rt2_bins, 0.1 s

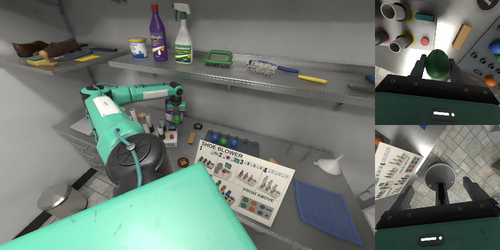R 499 -38 458, 0 0 -100, 0 -100 0, 110. L 321 732 230, 0 0 -100, 90 -44 0, 48. Base. Head 65 40. Camera 90 80 764, 32 69 -65, 91 -42 0

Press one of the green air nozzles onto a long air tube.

0 128 128 128 128 128 128 0 113 139 132 128 127 129 166 128 128 128 128 128
